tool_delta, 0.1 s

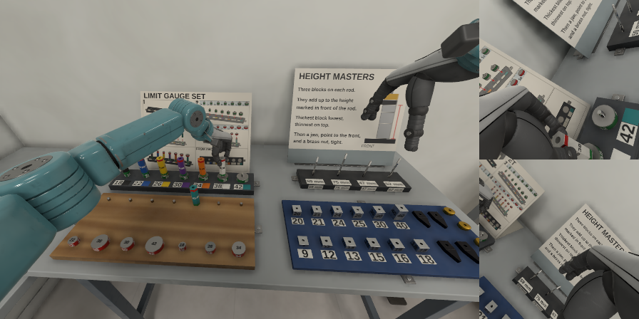R 273 160 319, 0 100 0, -5 0 100, 96, tips 15 -12 123, 21 106 124, 4 106 125. L -57 378 513, 0 100 0, -54 0 -84, 7, tips 15 -31 124, 15 -60 125, 7 -45 63. Base. Camera 463, 0 59 81, 100 0 0

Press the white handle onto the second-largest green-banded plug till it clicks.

L500500504500500500493t503481494i503518493m500500500 B500500500
